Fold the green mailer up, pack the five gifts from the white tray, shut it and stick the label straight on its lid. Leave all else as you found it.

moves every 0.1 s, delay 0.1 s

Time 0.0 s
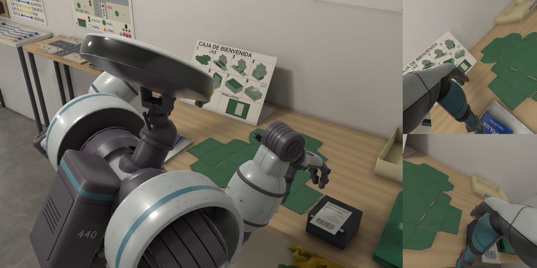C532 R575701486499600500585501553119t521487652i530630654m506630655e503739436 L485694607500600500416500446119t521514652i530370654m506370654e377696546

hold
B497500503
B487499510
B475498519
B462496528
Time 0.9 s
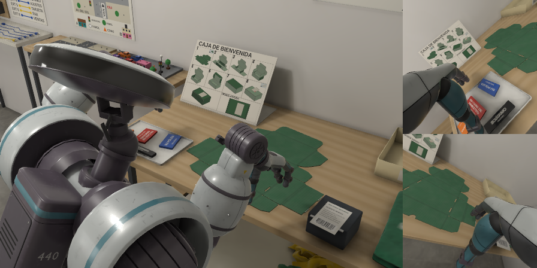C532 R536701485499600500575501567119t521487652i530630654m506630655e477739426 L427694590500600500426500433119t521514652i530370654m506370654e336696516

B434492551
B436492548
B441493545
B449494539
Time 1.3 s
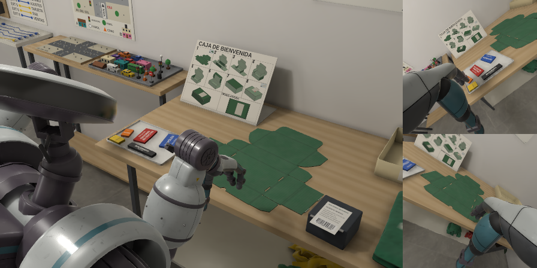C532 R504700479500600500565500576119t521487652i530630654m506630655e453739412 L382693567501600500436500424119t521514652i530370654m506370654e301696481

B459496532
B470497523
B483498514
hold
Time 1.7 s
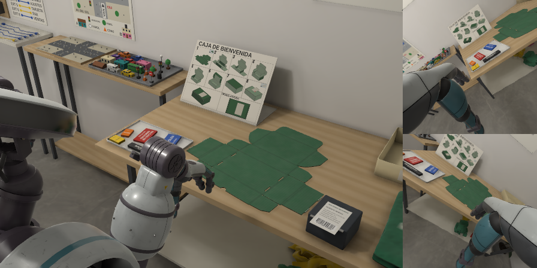C532 R491700475500600500560500580119t521487652i530630654m506630655e442739404 L363693556501600500440501420119t521514652i530370654m506370654e285696462

hold
hold
hold
hold
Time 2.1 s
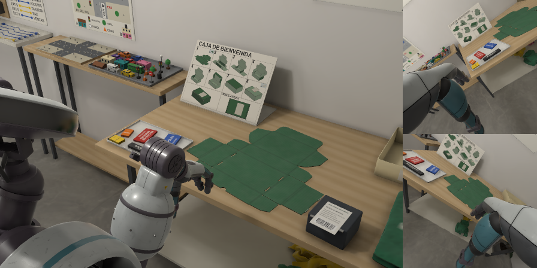C532 R492701476499600500560501580119t521487652i530630654m506630655e442739404 L365694557500600500440500420119t521514652i530370654m506370654e285696462

hold
hold
hold
hold
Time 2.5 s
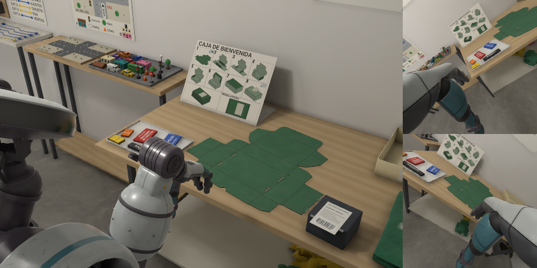C532 R492701476499600500560501580119t521487652i530630654m506630655e442739404 L364694557500600500440500420119t521514652i530370654m506370654e285696462

hold
R519500511502496499500t500501500i500499500m500499500e533504501 L521501506501501499500t500499500i500501500m500501500
R539501522503493499500t500504501i500496501m500495500e567506500 L543503514502503498500t500496501i500504501m500505500
R552503527503491499500i500495501e584504496 L556504518502504498500i500505501
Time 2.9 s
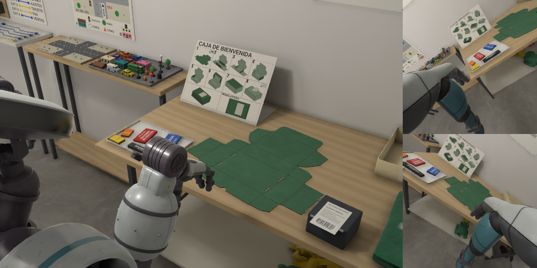C532 R499700480501600502556498583119t521488652i530628654m506629654e455740404 L372694559501600501439502421119t522512652i530372654m506371654e286693467

R552503527504491500500t500506501i500493501m500494500e584500490 L556504518502504498500t500494501i500506501m500505500
R549501526505491499500t500507501i500494500m500493500e583496485 L553503516503503497500t500493501i500506500m500505500
R548500525505491499500t500507500i500495500e580492482 L552502515503503497500t500494500i500504500m500505500e514478531
R545501523505492500500t500508500i500494500m500493500e572489480 L549503514502503497500t500495500i500504500m500505500e514478529
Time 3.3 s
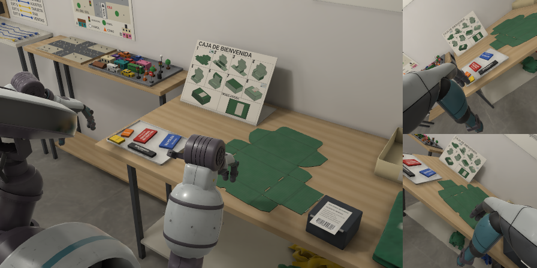C532 R522701492503600506543493590102t522497653i530619655m506620654e490738398 L398696566503600503435505424104t522504653i530380655m506379654e291683480

R542502522505493500500m500495500e563486480 L544503514502503497500t500497500i500503500m500505500e519492525
R541502522505492500500t500505500i500494500m500493500e561483479 L544504515503503497500t500495501i500505500m500503500e530513522
R543502524505491500500t500505500i500493500m500492500e564477477 L548503515503503496500t500498500i500501500m500502500
R548502525505491500500t500507500i500490500m500490500e558474480 L553503516503503497500t500496500i500503500m500504500
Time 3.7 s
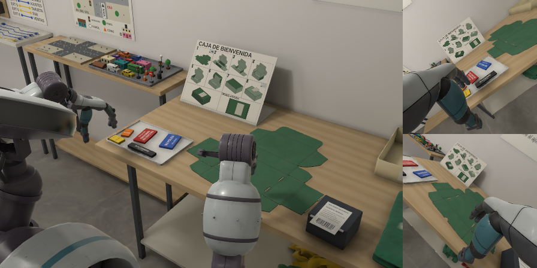C532 R540702501503599511533489594087t522504653i530611655m506611654e516730390 L417697572507600506432509427096t522499654i530384655m506383654e303684490

R550502526505491500500t500509500i500490500m500489500e539478490 L555503517503504497500i500504500m500505500
R550502526506491500500t500510500i500490500m500489500 L555503517503504497500t500495500i500507500m500505500
R549502526506491499500t500511500i500496500m500495500 L553504517503503497500i500504500m500505500
R549501526506491499500t500510500i500496500m500495500 L553504516503503498500t500494500i500504500m500505500
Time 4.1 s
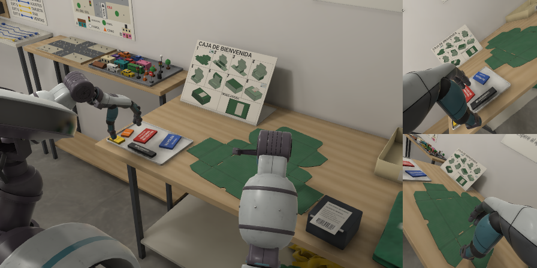C532 R558703510502599517522483596066t522514653i530601655m506600654e529720389 L437698578511599508429513431086t522495654i530390655m506388654e325693499

R550501526505491499500t500509500i500495500m500495500 L553503516503503498500t500497500i500504500m500505500
R551502527505492498500t500509500i500492500m500492500 L554503517503503497500t500495500i500507500m500507500
R550502527505492498500t500508500i500490500m500491500 L554504517503504497500t500493500i500504500m500505500
R549502526505491499500t500509500i500489500m500494500 L553504517503504497500t500490500i500505500m500506500
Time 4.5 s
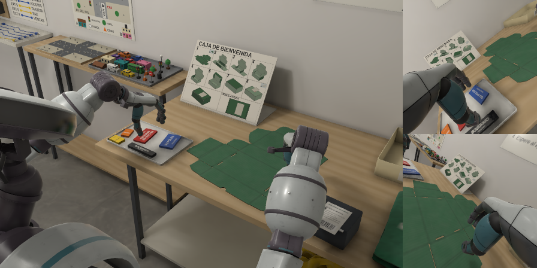C532 R581704522500597523507477597045t522526653i530591655m506591655e536709395 L463700585514598510425517436072t522488654i530396655m506396654e346697505

R550501526505491499500t500508500i500494500m500495500 L553503517503503498500t500491500i500504500m500505500
R541501522505493498500t500503500i500494500m500495500 L553503517503503497500t499491500i500507500m500507500
R522500512t500503500i500496500m500495500 L553503517503503497500t499498500
Rt500499500i500498500m500499500 L553504517504503497500t500498500i500506500m500505500
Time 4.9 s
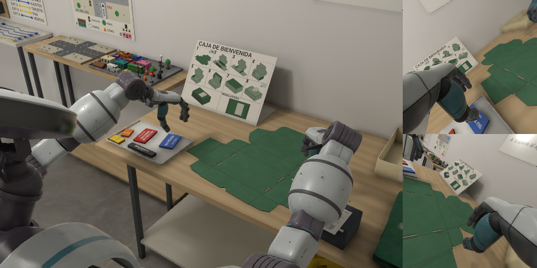C532 R595704529499596527499473596033t522531653i530585655m506586655e541697402 L482702591517598511423521439057t521480654i530402655m506402654e367697508

Rt500505499i500496499m500499500 L553503516504503497500t500497500i500505500m500505500
Rt500501500i500499500m500499500 L553503516503503498500t500494500i500505500m500507500
Rt500502500i500498500m500499500 L553504517503503498500t500496500i500506500m500505500
Rt500499500i500501500m500498500 L553504517503503497500t500494500i500506500m500505500
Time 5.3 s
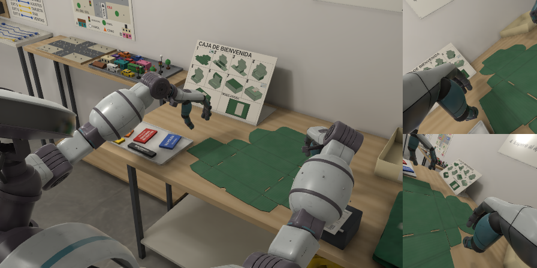C532 R595704529500596528499472596030t522533653i530582655m506585654e541698402 L505703598521597514421525444047t521476654i529408655m506409654e388692510

R500501500 L553504517503503497500i500506500m500505500
L543503514503502498500t500495500i500506500m500505500
L523502507t500495500m500505500
L505501502502500499500t500495499i500503499m500501500
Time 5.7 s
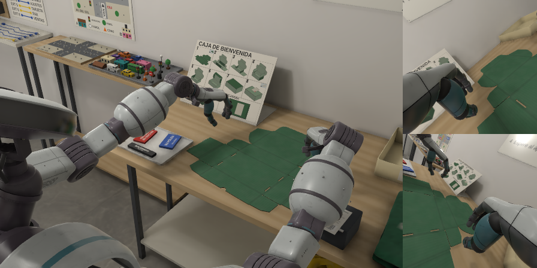C532 R595704529500596528499472596030t522533653i530583654m506583654e541698401 L522704603523596515420528447035t522470654i529416655m506415654e405685509

Lt501490497i500507498m500503499
Lt500499500i500501500m499500500
Lt500497500i500502500m500502500
Lt500495500i500503500m500502500
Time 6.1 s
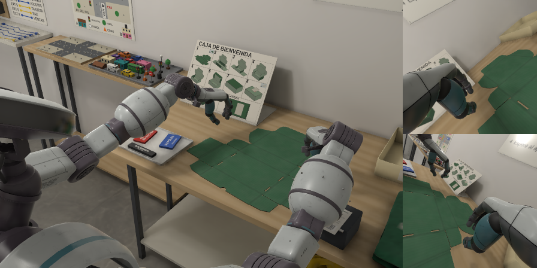C532 R595704529500596528499472596030t522533653i530583654m506583654e541698402 L522704603524596516420529447027t522465653i529419654m506417654e405686509

R502501500 L502500501t500502500i500498500m500501500
L501500501m500499500
Lt499505501
hold
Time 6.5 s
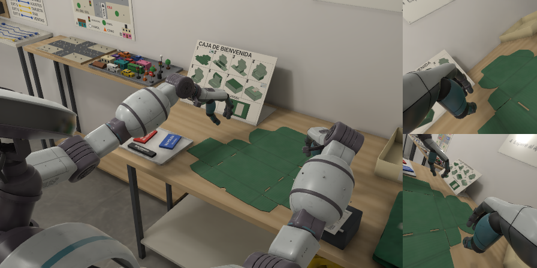C532 R595704529500596528499472596030t522533653i530583654m506583654e541698402 L522704603524596516420529447030t521467653i529417654m506417654e405686509

hold
R510516507 L510511507
R519533514 L518523513
R516544512 L518533512
R508542505 L509536507500500500500
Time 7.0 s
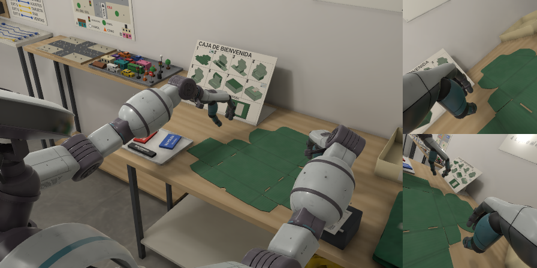C532 R600713532500596528499472596030t522533653i530583654m506583654e540695405 L527710606524596516420529447030t521467653i529417654m506417654e413683507

R500533500 L501531502
R498519499 L498524499
R499508499 L499518499
R500504500 L500516499
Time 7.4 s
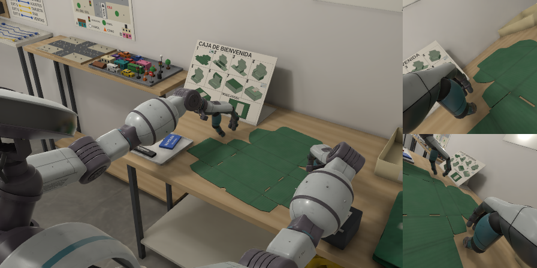C532 R600724533500596528499472596030t522533653i530583654m506583654e539698404 L528722607525596516420529447030t521467653i529417654m506416654e414686505

L500510500
hold
R500503501 Lt501502500
Lt501503500
R500503500t500499501 L500507501t501504500
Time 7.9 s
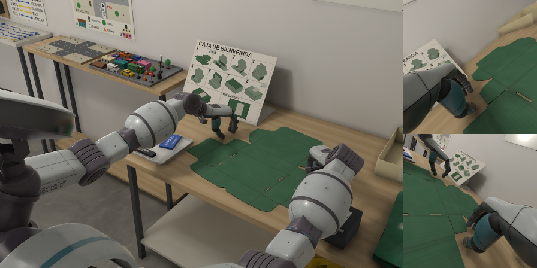C532 R600724532500596528499472596029t521534653i530583654m506583654e538699404 L528723606524596516420529447028t521465653i529417654m506416654e414687505

R497502497t500498501 L497504497t501504501
R493502493 L493502492
R491502490t500496501 L489501488t501506501e477516500
R491502489500499500500 L488501485500499500500t500506501e474517499
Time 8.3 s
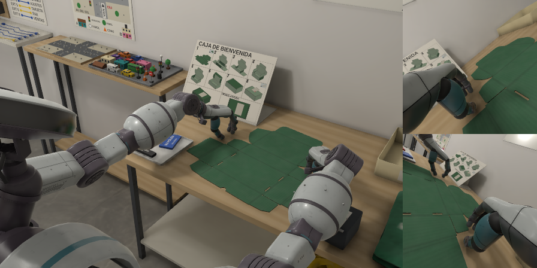C532 R598725531500596528499472596027t521535653i530583654m506583654e538702401 L526723605524596516420529447028t522465653i529417654m506416654e409691505

R489502486500498501500t501495501 L484502481500498500500t500506501
R487502482500497501500t501495501 L481503475499498500500t500504501
R485503479 L478503472499498500500
R484503479500497500500t501495501 L477503471500498500500
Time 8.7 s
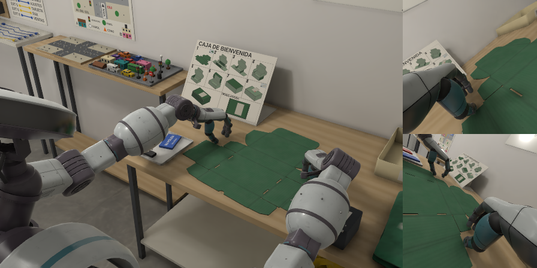C532 R593724524500596528497472596028t521534653i530583654m506583654e537709394 L519723596524596517422529445030t522467653i529417654m506416654e396700504

R484503479499497500500t502494501 L478503471500497500500t500504501
R485503480499497501500t502493501i500501500m500501500 L478503472499497500500t500507501i500497500m500498500
R485503481499497501500t502490500i500504500m500504500 L480503473499498500500t500509501i500496500m500497500
R484502483500497501500t502492500i500501500m500501500 L481502474499498500500t500508501i500498500m500498500
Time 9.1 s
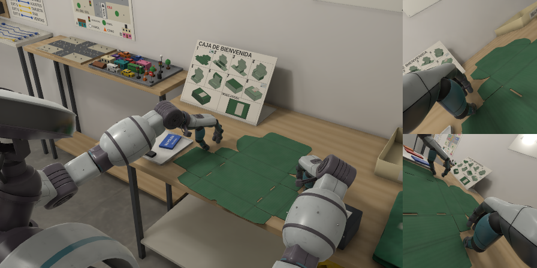C532 R587724516499596528493472596030t521533653i530583654m506584654e536715386 L509723585524595519424530442032t522468653i529416654m506416654e382709500

R483502483500497501500t502489500i500504500m500504500 L481502474499497501500t500512501i500496500m500496500
R484502483500497501500i500502500m500502500 L481502474499497501500t500509501i500499500m500498500
R484502484500497501500t502489501i500505500m500505500e495512487 L481502475499497500500t500512500i500495500m500495500
R484502485499497501500t501492501i500502500m500502500e494511488 L482502476499498500500t500509500i500499500m500499500
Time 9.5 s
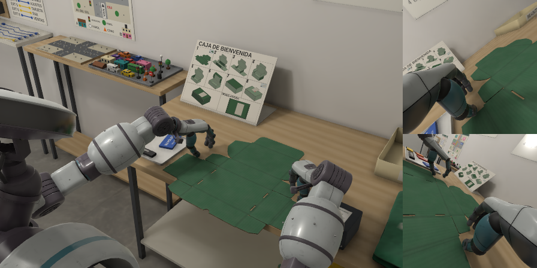C532 R579724508497596528489472595042t522526653i530588654m506588655e535721380 L500722573523595520427530439043t521474654i530412654m506411654e373715496

R486502488499497501500t501489501i500505500m500505500 L486502480499498501500t501511500i500496500m500496500
R490502492t501486500i500507500m500507500 L490502486t501513500i500494500m500494500
R494502496500499500500t502485500i500508500m500508500 L495502493t501515499i500492500m500492500e492501499
Rt502487499 Le495499501
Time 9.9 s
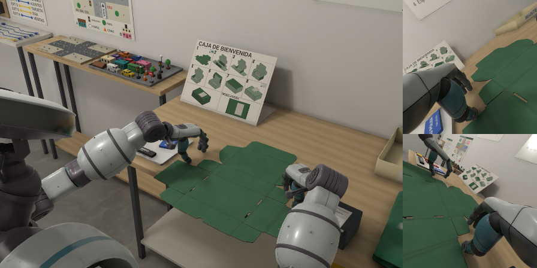C532 R574723505496596527487473595055t521519653i530594655m506594655e534723377 L496722567522596520428530437055t522482653i530406654m506406654e367717494

Lt500510500
L500503500
Lt499505501
R500501502501497501500t501493501i500502500m500501500 L501496499
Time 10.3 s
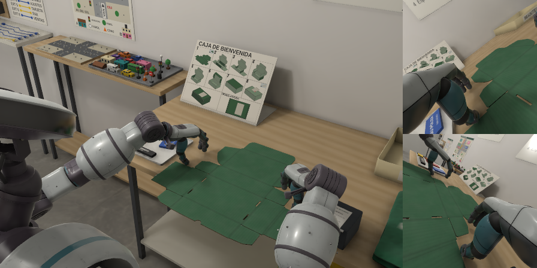C532 R574723505497596527486473595063t522514652i530598655m506598655e534723377 L495722567522596519428529437064t522487653i530402654m506402654e367716495

R500497506503493502500t501494501 L503480497t500503500
R499495508505487502500t500493501i500504500m500504500 L507470489499502501500t500497500i500501500
R495495508507481503500m500503500 L511477474498505503500t500489500i500504500m500502500
R492496507508477503500t499501500i500504500m500505500 L514492459496507506500t500498500i500498500m500498500
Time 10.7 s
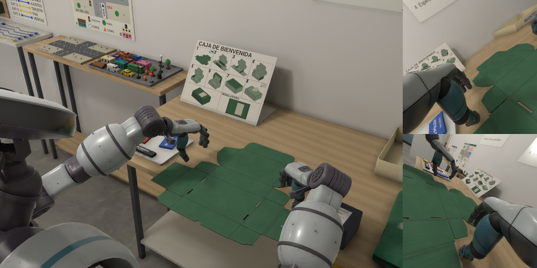C532 R573721508489594531471467590074t523507653i530601655m506601655e535719381 L498713561520596517425527439063t521486653i530403654m506402654e370714497

R492497508508476503500t499504500i500503500 L516499452496508506500t500498500m500498500
R494498506506480503500t499505500 L516500451496508506500t500502500
R497498504 L515502451495508506500
R499499501501497501500 L515502450495508507500i500499500m500499500
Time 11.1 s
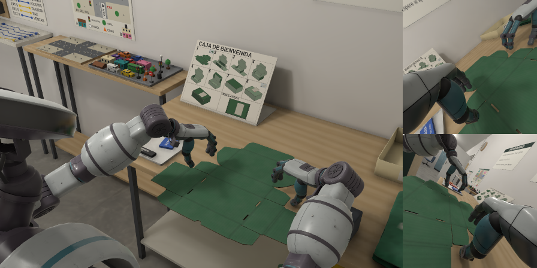C532 R570720510477591535450458576073t522511653i530604655m506604655e537714388 L503713541513599510417517447064t521485653i530401654m506400654e374714497

L516501449495508507500i500499500
L517501450495508506500t500501500i500498500m500498500e519498500
L516502453495508506500
L513509460496507505500
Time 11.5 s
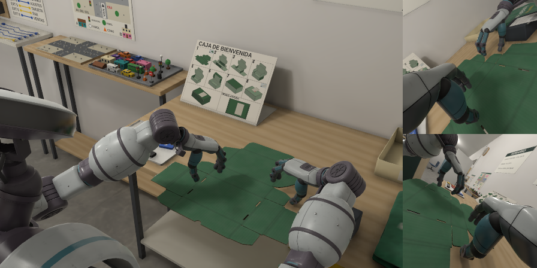C532 R570720510477590536450457575072t522511653i530604655m506604655e537713388 L508714522506600504411508455066t521485653i530399654m506399654e382714496

L508520473497505504500
L504525487
L501524496
L500517500
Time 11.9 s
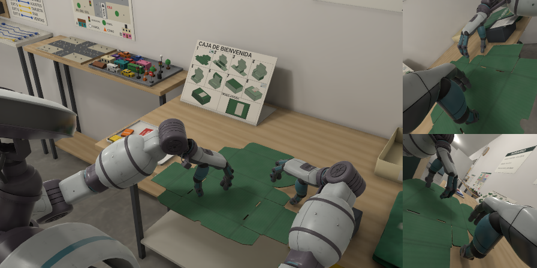C532 R570720510477590536450457575072t522511653i530604655m506604655e537713388 L511723512502600501408502460067t521486653i530399654m506398654e383717493

L500509500
hold
hold
hold
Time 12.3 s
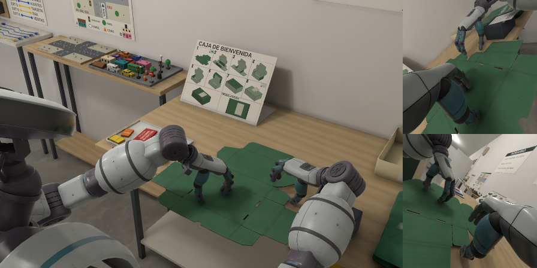C532 R570720510477590536450457575072t522511653i530604655m506604655e537713388 L511724512502600501408502460067t521486653i530399654m506399654e383718492

hold
hold
R500501501
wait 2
R500500500 Lt501499500
hold
L499502499502500499500
L498502497505500496500m501499501
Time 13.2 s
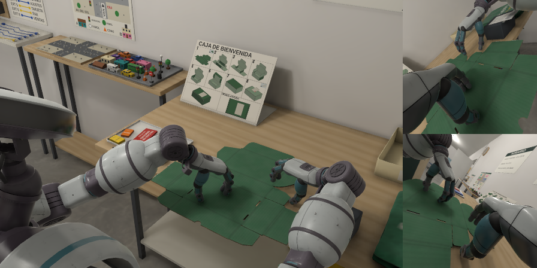C532 R570720510477590536450457575072t522511653i530604655m506604655e537713388 L511724512502600502408502460067t521486653i530399654m506398654e383718492

L498502496508500493500
L497502496510500493500
L497503495510500493500
L498503496510499493500
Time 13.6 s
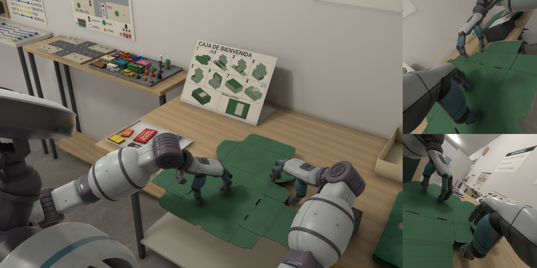C532 R570720510477590536450457575072t522511653i530604655m506604655e537713388 L510724511511598514409516461067t521485653i530399654m507398655e376722489

R497500503 L498502496508499494500m499501500
R490500507 L499502498504500496500t502501500
R486499510
R486495510499499500500
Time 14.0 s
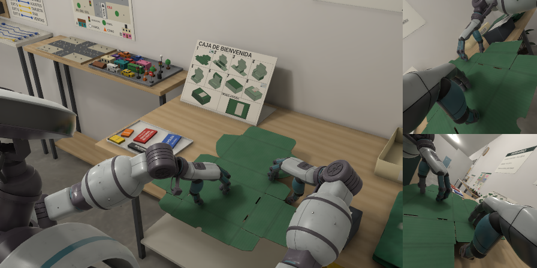C532 R566720513477590536450457575073t522511653i530604655m506604655e536714389 L510724510517596521411524462066t521485653i530399654m506398655e372724487

R487489510 L501502501498500501500m500500499
R486484511500500500500 L502503503494500505500
R484484512t501502500 L503503505490500507500
R481487514t501503500 L504504505488500508500
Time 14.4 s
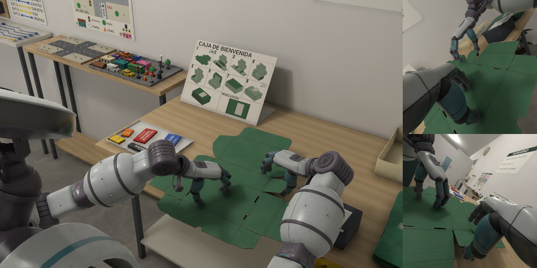C532 R561714517477591535449458575074t520510653i530604655m506604655e535712392 L510724511511598514409516461067t523486653i530399654m506399654e376722489

R479492515t502504500 L504505505488500508500t499500500
R479497516498500499500 L503506505488500509500t499499500i500500501
R480501516496500497500m500499500 L503507504490500507500m500498501
R480505516494500495500 L502507503495500504500
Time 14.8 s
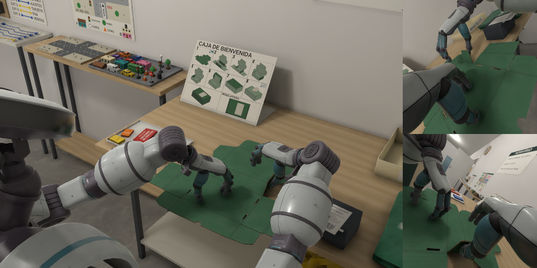C532 R552712523478592532448461576072t521511653i530604655m506604655e533712397 L511724512500600498408499460067t522487653i529400655m506399654e384718492

R480510515493500495500t500501500i500498500m500497500 Li501498500
R482514514492500494500t500504500i500497500m500499500 Lm501497501
R485519512492500495500t500506500i500496500m500499500
R489521510494501496500e502495504 Li500497500m500497502
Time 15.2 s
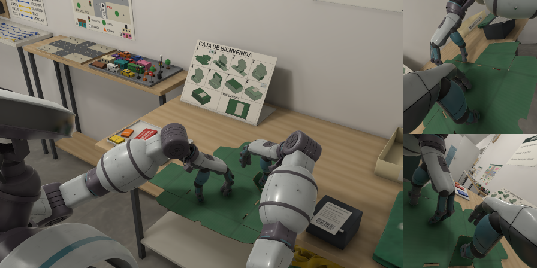C532 R544719529486597520446476580066t521515653i530601655m506602655e531709402 L511724512500600498408499460066t522486653i530400654m506400654e384718492

R493518506496501497500t500507500i500496500m500497500e507495498
R498509502498500498500t500507500i500495500m500496500 Lm500496502
Rt500508500i500495500m500496500 Li500497500
Rt500497500i500501500m500499500 Lm500495502
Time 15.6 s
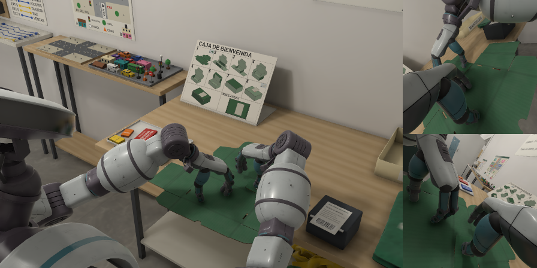C532 R543722530489598517445480581055t521522653i530596655m506599655e533708402 L511724512500600498408500460067t522486653i530398654m506400654e384718492

Rt500494500i500503500
R501502501t500492500 Lm499495502
Rt500494500 Li500500501m499494502
hold
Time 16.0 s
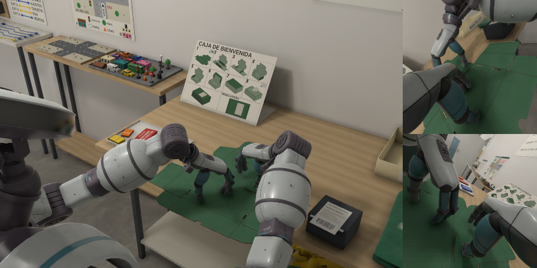C532 R543722530489598517445479581063t521516653i530599655m506599655e533708402 L511724512500600498408500460067t522486653i530397655m506400654e384718492

Li500501500
Lm500493502
Rt500499500 Li500502500
hold
Rt501500500 L500507501t500501500m500492502
L500499502498503502500
R502500501t501501501 L501490504499507502500i500500499m500490502
R506487497501500501500 L504488507499515501500t500502500i500498499m500491501
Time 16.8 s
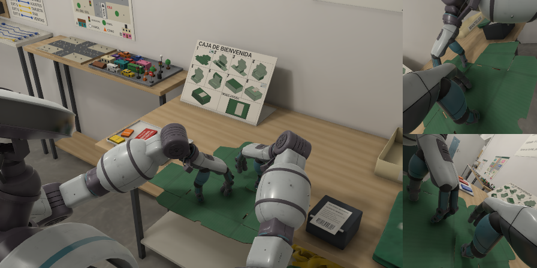C532 R543722530489598517445479581063t522515653i530599655m506599655e533707402 L511723512499600497407498462070t521486653i530398655m506394656e385716494

R512471491503500502500t499502500 L505492510500524500500t500502500m500501499
R516461483502503501500 L505497512500529500500t500503500i500496500
R515462478501507500500t499499500i500502500m500502500 L506499513500531499500t500503500
R505469472504516501500 L506500513500531499500t500504500i500496500m500500499
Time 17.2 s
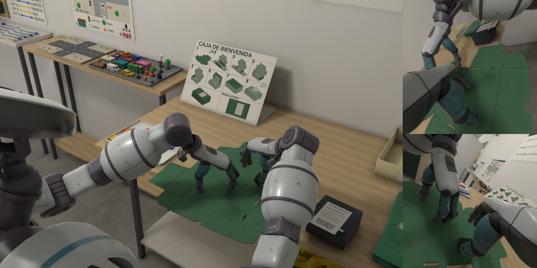C532 R549708524489597520449477583062t521517653i530599655m506599655e537706398 L514721517498600499400498502075t521489653i530394654m506393655e388709499

R493477467508524503500t500499500m500501500 L506500513500531499500t500501500i500499500m500501499
R483484464511529504500t500498500i500503500m500503500 L506499512501531499500t500504500i500497500m500497499
R478485463512530503500i500502500m500502500e476549453 L506500511501529499500t500501500i500499500m500499500
R472491464512528502500t500497500i500503500m500503500e466549458 L504505509500522499500t500503500i500497500m500497500
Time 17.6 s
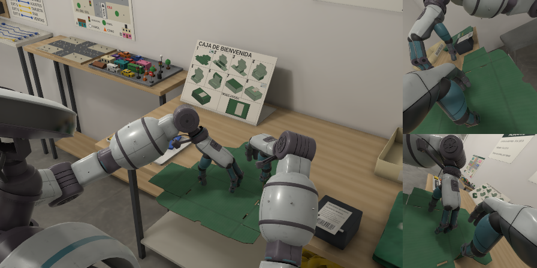C532 R545700512495594534480466592067t521515654i530602655m506602655e533723378 L516721521500600500409500540080t521492653i530392654m506392654e396702502

R467496465512526501500e457548463 L502511506500514500500t500502500
R460504465512524500500e446548465 L501516503
R455510465512522498500e433548466 L500518501500502500500m500499500
R452514466512521497500e432542463 L499514500
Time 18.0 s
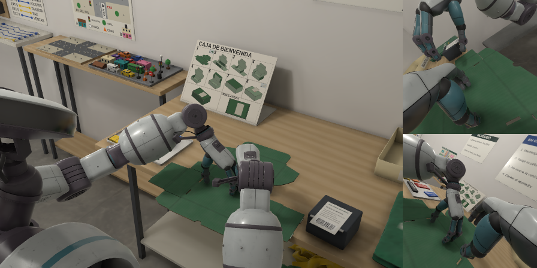C532 R529699496512585551516448584071t521513654i530604655m506604655e511743364 L517724523501600500417500556084t522494653i530390654m506391654e399701502

R451516467511521496500e444532456
R451518468511521496500e443526455
R452518469511520496500e424525458 Lm501498501
R458524476512517496500e432518454 L499514501
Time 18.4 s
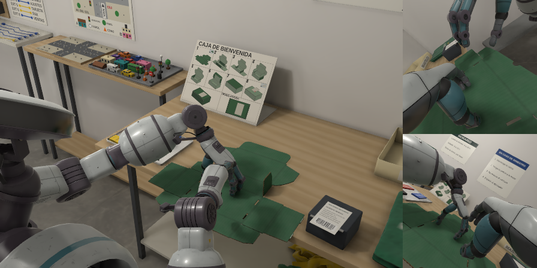C532 R511704485530577557534436569071t521512654i530604655m506604655e483755347 L517724523501600500417500556084t521495653i530390654m506391654e399701502

R465533485513513494500e459507449 Li500499501m500497502
R476546496513508492500e488500448
R485554504513503491500e486498455 Lm500497502
R492541507509500493500e485499472
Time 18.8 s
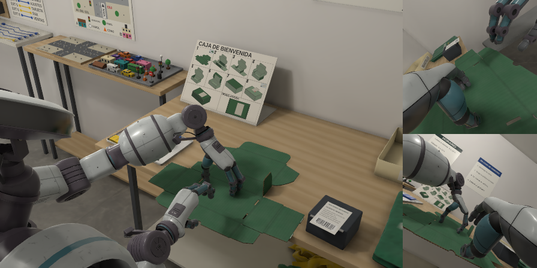C532 R499717479547562563537421549071t521512654i530604655m506604655e471756327 L517724523501600500417501556083t521494653i530390655m506391654e399701502

R495520505e490500489 Lt500500501m500496501
Re498500498 Li501498500m501495501
hold
Lt500501500
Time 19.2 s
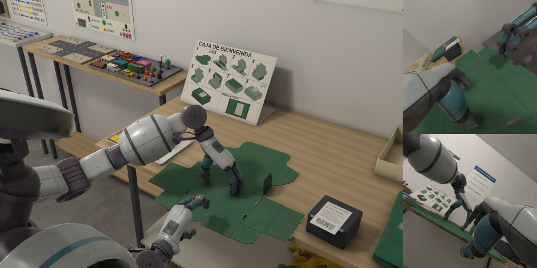C532 R497724481549556567533417545071t521512654i530604655m506604655e468756324 L517724523501600501417500556083t522494654i530390655m506391655e399701502

Lt500503500i500497500m500496501
R501503502 Lt500498500i499500500m500499500
R502503503 Lt500494500i500503500m500501500
Lm500502500
hold
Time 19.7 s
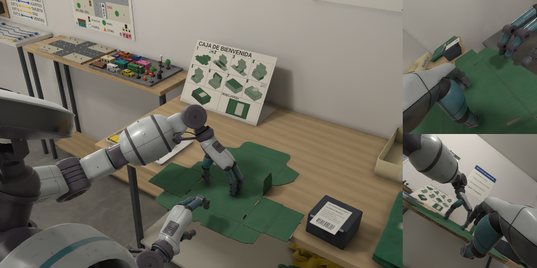C532 R498725481549556567533417545071t521512654i530604655m506604655e468756325 L517724523501600500417500556083t522494654i530390655m506391654e399701502

Lt500494500i500503500m500501500
Lt500496500i500502500
R504501506501499499500i500499500 Lt500497500i500501500m500499500
R510501516503497498500 Lt500498500
R513497520504497497500
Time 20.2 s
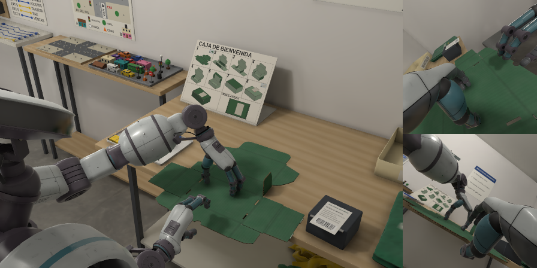C532 R499725483549554569531416544071t521512654i530603655m506604655e470756326 L517724523501600500417500556084t521494653i530390655m506391654e399701502

R510488516504498498500t500505500i500498500m500498500 Lt500499500i500501500
R506480509502499499500t500500499i500499500m500499500e514500512
R505475506t500499500i500496500m500496500e518499514
R506474509i500495500m500495500
